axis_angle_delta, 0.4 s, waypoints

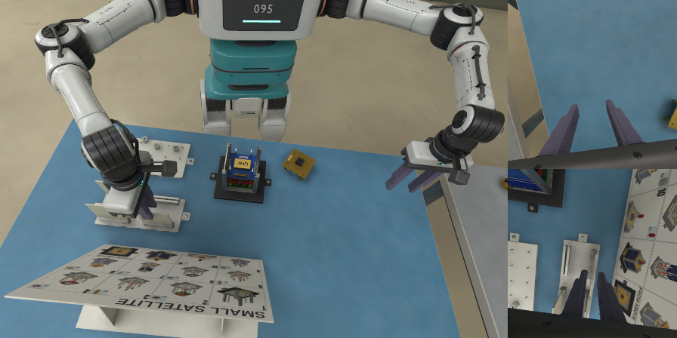R 563 -310 972, 0 0 -100, 98 -20 0, 20. L 558 350 989, 0 0 -100, -20 -98 0, 52. Base. Camera 834 -138 1603, -50 13 -86, 12 99 8

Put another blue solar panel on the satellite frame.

right position: 0.0 0.0 -2.0
left position: -0.1 0.0 0.0; rotation: 0.14 -0.99 0.07 0.5
base: 0.0 0.0 0.0
